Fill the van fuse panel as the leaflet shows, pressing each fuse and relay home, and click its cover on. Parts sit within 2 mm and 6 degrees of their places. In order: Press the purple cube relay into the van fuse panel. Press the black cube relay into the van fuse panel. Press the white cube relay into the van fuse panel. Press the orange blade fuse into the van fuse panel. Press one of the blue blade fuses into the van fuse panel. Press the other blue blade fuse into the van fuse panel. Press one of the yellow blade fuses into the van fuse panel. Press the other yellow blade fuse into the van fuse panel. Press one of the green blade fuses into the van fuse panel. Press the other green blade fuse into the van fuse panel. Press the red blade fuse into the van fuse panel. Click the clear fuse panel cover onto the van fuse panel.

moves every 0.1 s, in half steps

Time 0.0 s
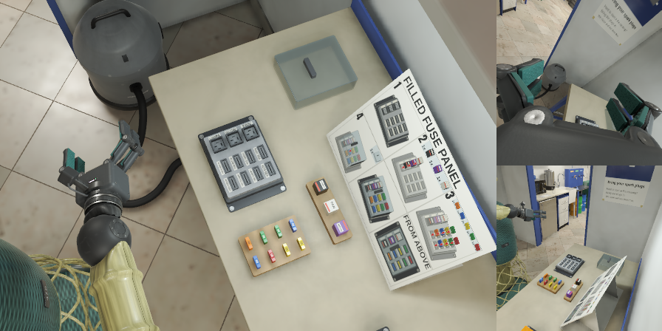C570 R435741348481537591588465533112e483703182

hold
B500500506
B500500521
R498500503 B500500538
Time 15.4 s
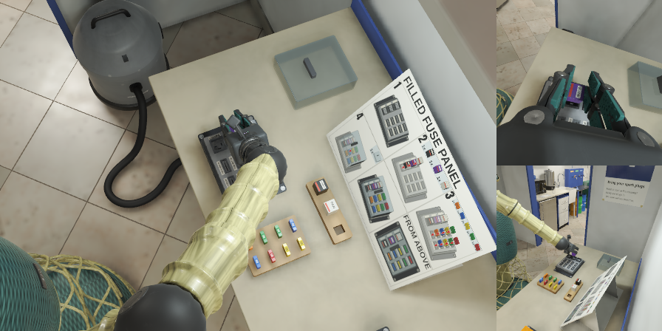C570 R498795383471565570592500538027e476680258

R507518498501500498500
R507518498
R501514498
R497514500
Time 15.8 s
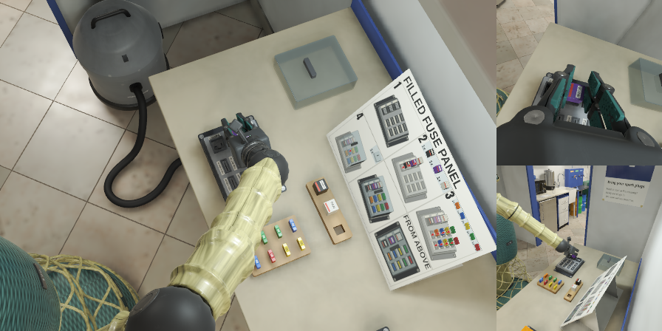C570 R499798382471565570592499538027e479683258

R499516502
R500518500
R500516500
R500512503
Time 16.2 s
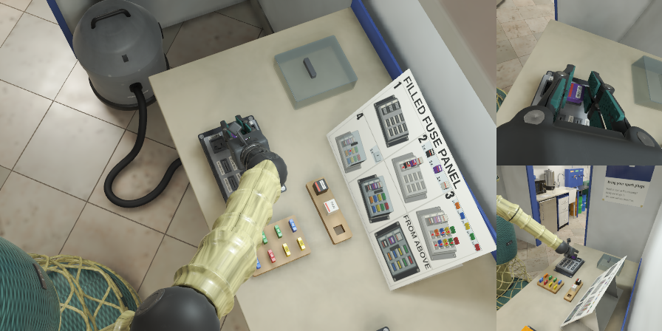C570 R499801382471565570592499538027e481685258

hold
hold
R500514503
R499522504
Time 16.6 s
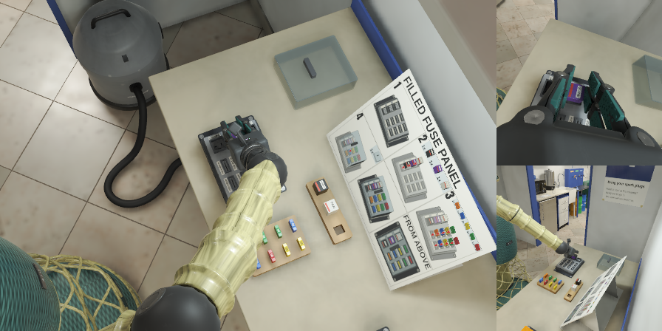C570 R499802382471565570592500538027e481685259

R499528507
R499530507
R499530507
R498530509
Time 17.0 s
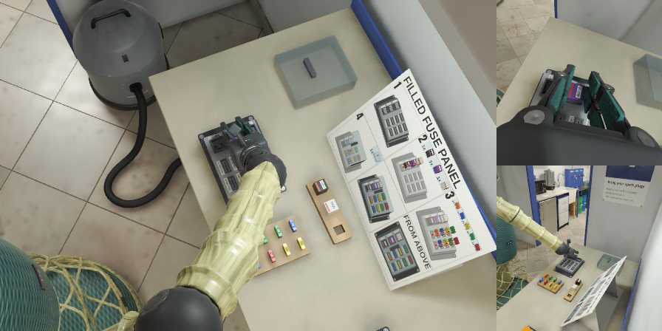C570 R499803382471565571592499538027e482686259

hold
hold
R500514506
R500500503
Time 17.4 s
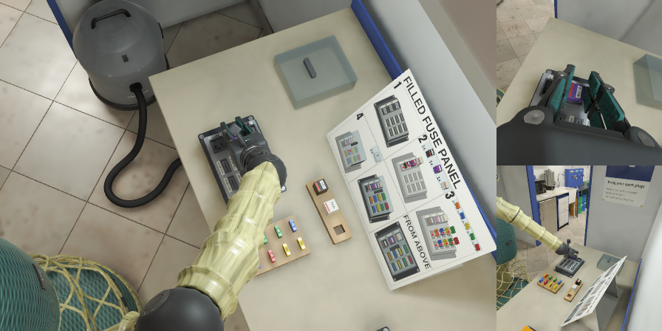C570 R499803382471565571592499538027e482686258

R500498503
R502498501
hold
hold
R502498501500500500514
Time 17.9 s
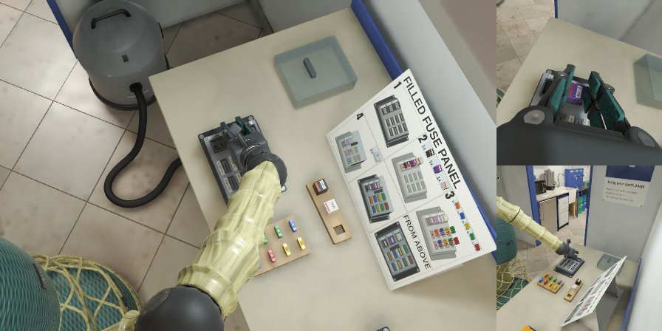C570 R499803382471565570592500539027e481686258

hold
hold
hold
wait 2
R500476500
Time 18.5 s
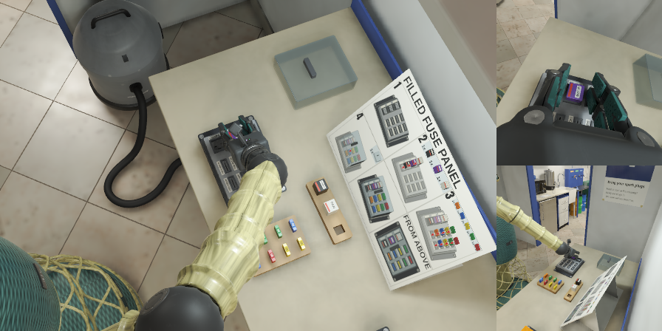C570 R499803382471565570592500538041e481686259

R503454497
R519454487500506500500
R537468479500512500500
R548484475500522500500
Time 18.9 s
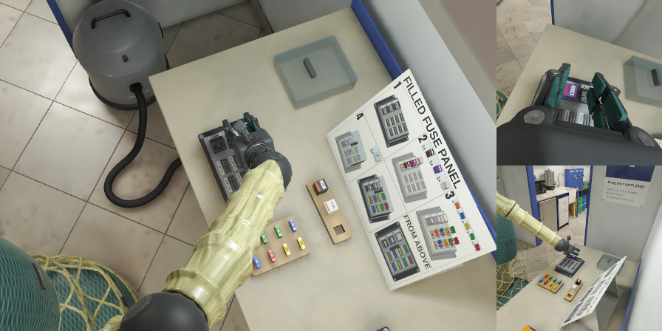C570 R503794380474565572594499534041e477680255

R545494478500532500500
R538498480500538500500
R537500479500538500500
R539500479500538500500
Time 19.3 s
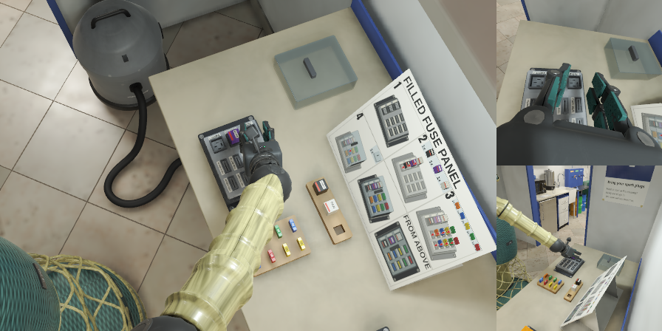C570 R512793375493565576600500509041e478679247

R538500480498540499500
R537500479498540499500
R537500479500538500500
R539500479500538500500
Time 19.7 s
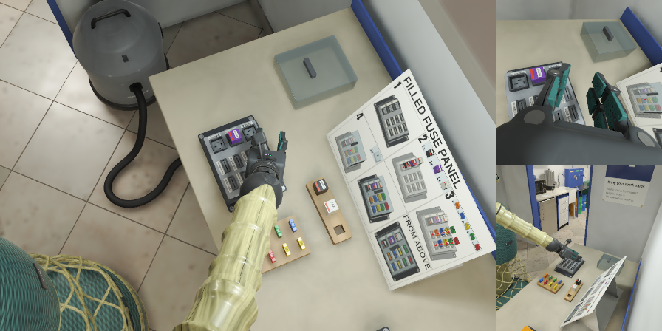C570 R521793370516565575598499480041e483683236

R539500479500538500500
R538498480500538500500
R538498477498538499500
R538500477498538499500
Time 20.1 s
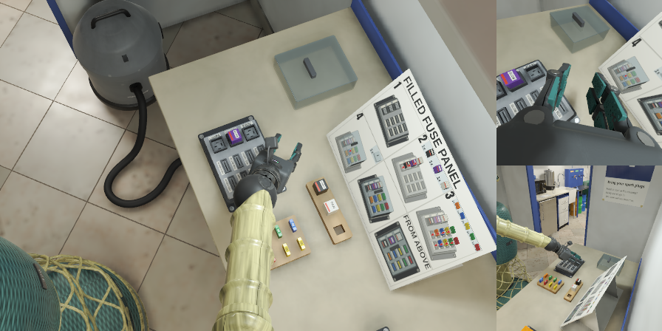C570 R529793365536565567588499453041e492693225

R537500479501538498500
R538500480501538498500
R538500480500540500500
R535500480498540499500
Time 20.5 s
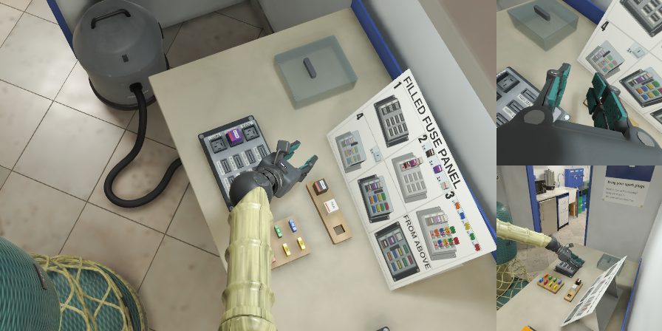C570 R538793360554565554571500430041e495696225

R535502480498538499500
R538502477500538500500e493490533
R541504477500538500500
R545514475498532499500
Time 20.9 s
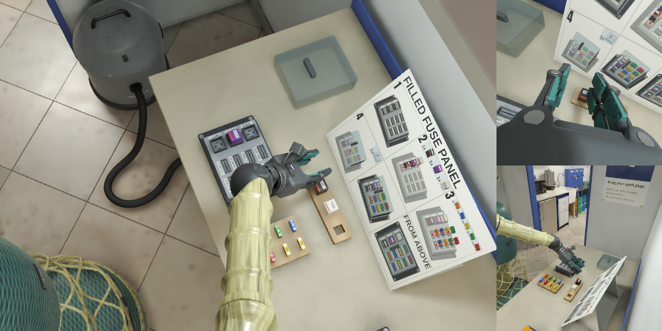C570 R546794355567565537549500413041e494695231

R545528475498524499500
R531534482
R512530492500504500500
R501518498
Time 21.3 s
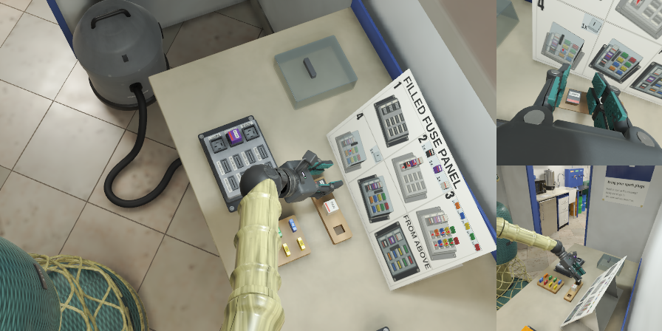C570 R553800351571565529539499408041e496699233

hold
hold
hold
R498512499
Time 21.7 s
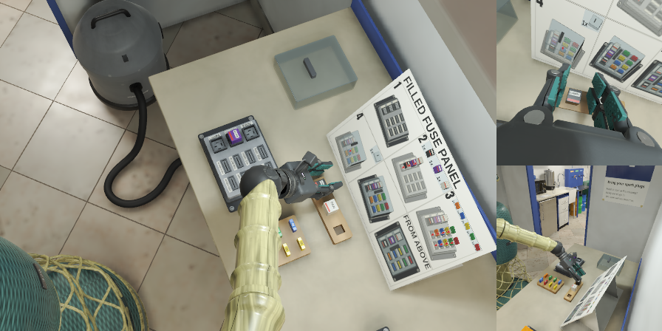C570 R553801351571565529539499408041e497699234

R498524499499500502500
R500532500
R500528500
R498518499
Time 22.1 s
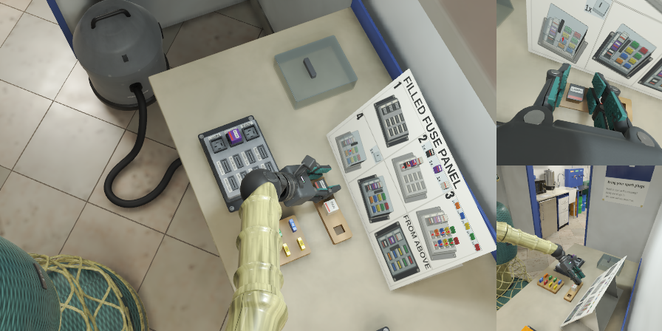C570 R553807351570565529538499408041e499702235

hold
hold
R499498502500500500460
hold
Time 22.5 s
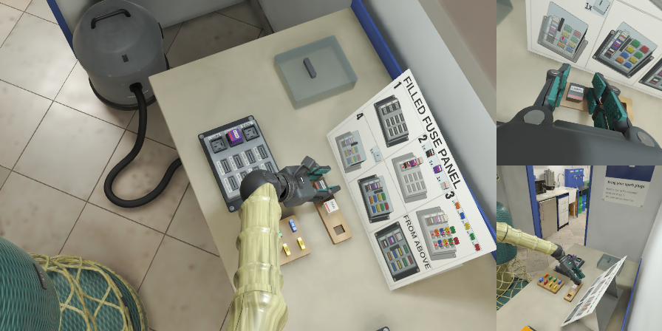C570 R553807351570565529538499408036e499703235

hold
hold
hold
hold
R500478500
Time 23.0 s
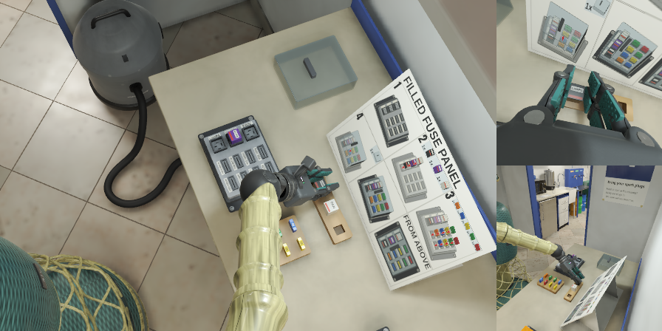C570 R553807351570565529538499408027e499703235

R499456502
R492438503
R479434509
R452442519
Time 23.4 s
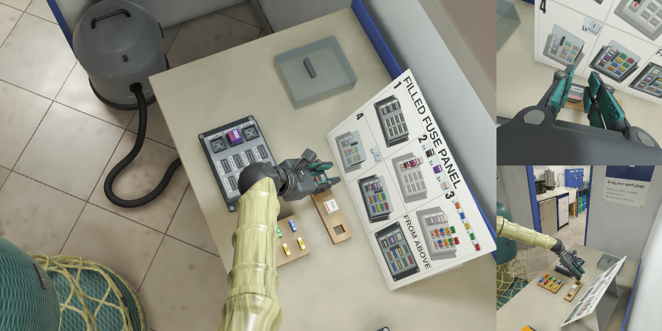C570 R551796351570565529539499408027e495696233

R424456533
R408476540
R401494542
R400500543
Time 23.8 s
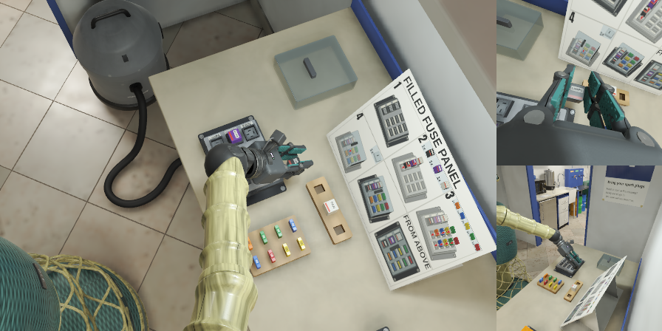C570 R532790359570565529538499408027e489689240

R400500543
R398500542e467476564
R397500543
R400500543
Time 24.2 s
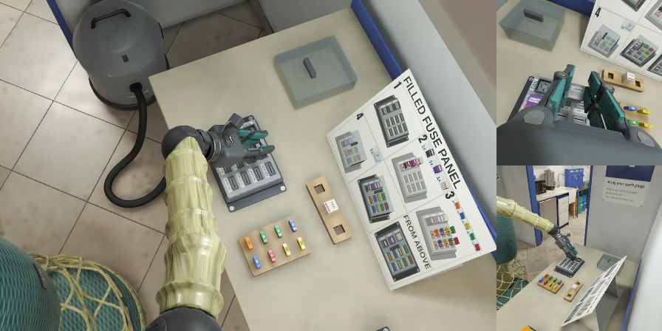C570 R510790369570565529538499408027e482685253

R403502543
R413512536
R430522529
R460530516
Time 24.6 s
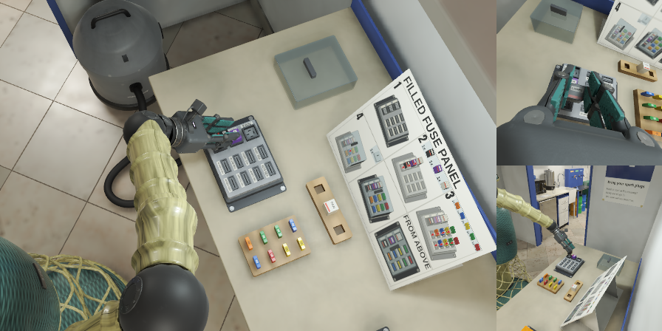C570 R492792377571565529538499408027e476683267

R488530505
R500518500
R500506500
hold
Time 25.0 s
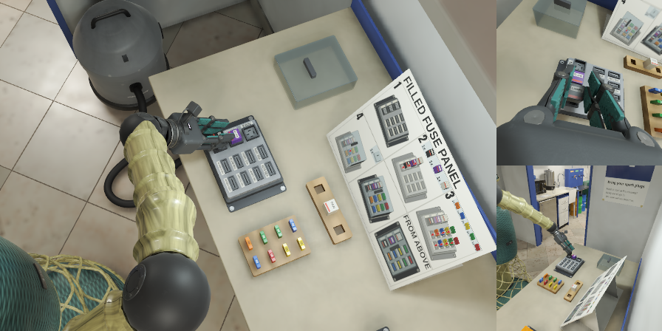C570 R490796377570565529538499408027e476685270

hold
R498500499
R497502497
R497506500
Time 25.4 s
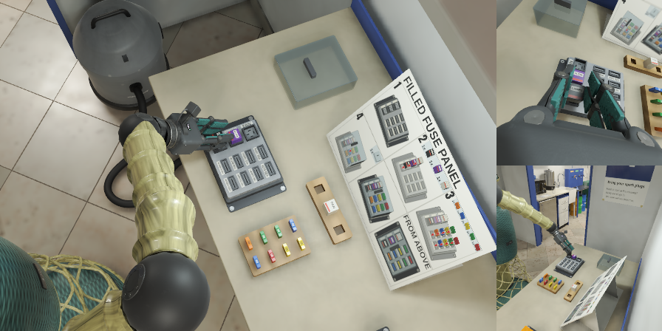C570 R490797377570565529539499408027e476685270

R499512502
R500516500
R500518500
R500516500
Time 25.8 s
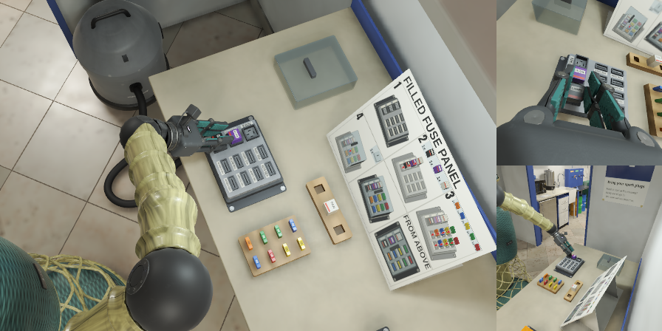C570 R490800377570565529539499408027e477687271

R500514500
R503510500
hold
hold
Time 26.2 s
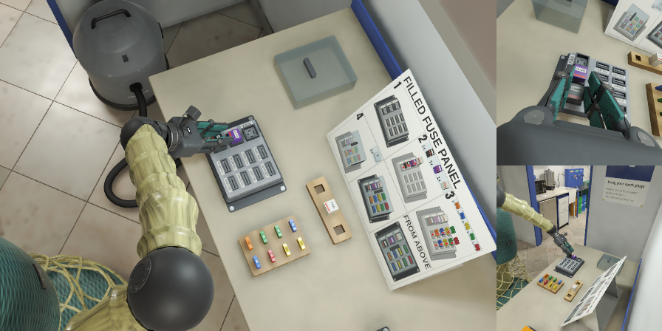C570 R490801377570565529539500408027e478687272

R503512500
R504520501
R506528502
R509532502
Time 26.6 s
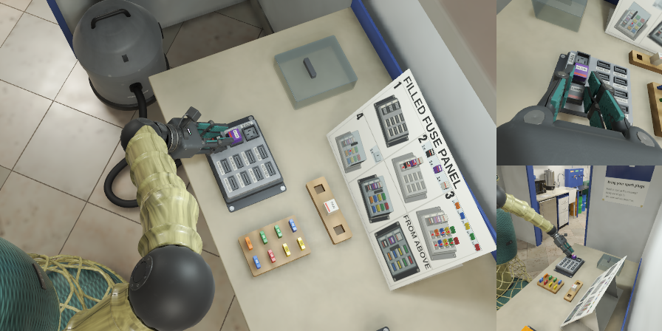C570 R489803377570565529539500408027e478688273

R509528502
hold
hold
R504514501
R503500500
